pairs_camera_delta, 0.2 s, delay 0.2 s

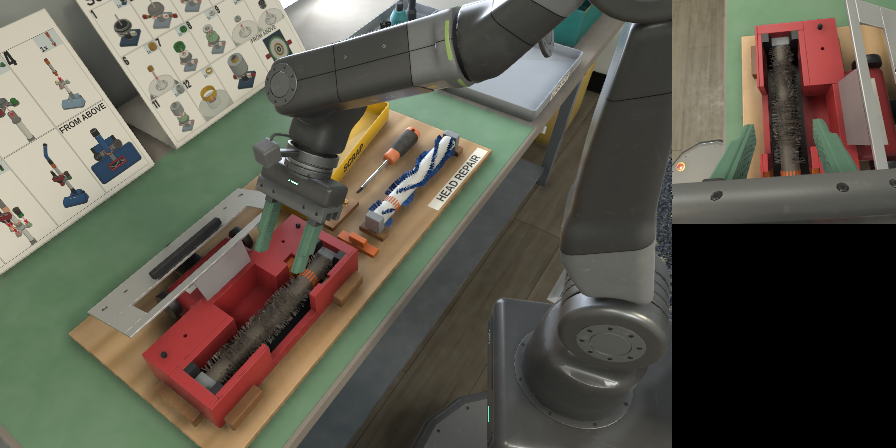R -75 40 747, -31 90 31, -80 -42 42, 55. Base. Camera 1600, -3 -67 -74

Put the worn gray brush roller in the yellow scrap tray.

position x=-21 y=+9 z=-29 rotation rx=-0.2 ry=-0.1 rz=+0.2 | base forward=+0 left=+0 turn_left=+0.0
